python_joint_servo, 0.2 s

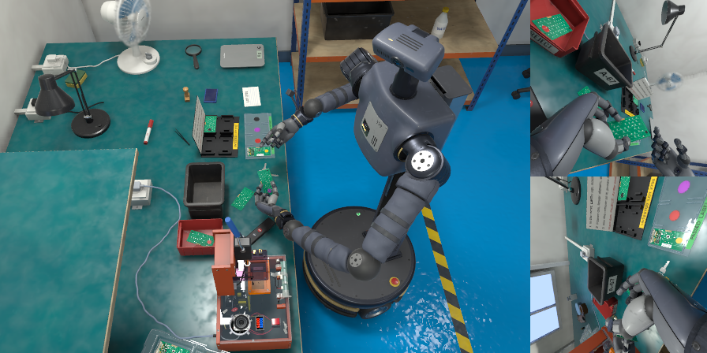R joints -41 26 5 139 15 -32 146, 398 -238 206, 81 59 5, 40 -47 -79, 29, tips 15 16 124, 15 77 125, 6 43 74, -10 40 66, -21 39 59. L joints 55 30 -101 88 26 17 142, 447 -92 144, -36 -93 6, -83 35 44, 19, tips 15 -23 124, 15 -70 125, 7 -45 63, -10 -43 56, -22 -42 51. Torso joints 739. Base. Camera 760 838 1542, -19 -56 -81, -95 32 0
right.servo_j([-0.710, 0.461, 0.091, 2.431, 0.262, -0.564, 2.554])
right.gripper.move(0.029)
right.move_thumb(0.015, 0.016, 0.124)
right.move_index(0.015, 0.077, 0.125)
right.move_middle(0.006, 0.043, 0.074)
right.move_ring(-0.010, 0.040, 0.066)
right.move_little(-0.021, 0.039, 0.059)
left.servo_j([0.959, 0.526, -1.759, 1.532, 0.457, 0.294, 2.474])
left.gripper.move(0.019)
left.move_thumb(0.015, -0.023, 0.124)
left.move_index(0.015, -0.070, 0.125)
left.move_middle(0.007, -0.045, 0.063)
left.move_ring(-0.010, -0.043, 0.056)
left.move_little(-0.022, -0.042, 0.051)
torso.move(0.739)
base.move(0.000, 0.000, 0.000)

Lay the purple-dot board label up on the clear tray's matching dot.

right.move_index(0.014, 0.077, 0.125)
left.servo_j([0.861, 0.511, -1.665, 1.552, 0.531, 0.258, 2.479])
left.gripper.move(0.004)
left.move_thumb(0.016, -0.032, 0.122)
left.move_index(0.016, -0.062, 0.123)
left.move_middle(0.007, -0.045, 0.064)
left.move_ring(-0.010, -0.043, 0.057)
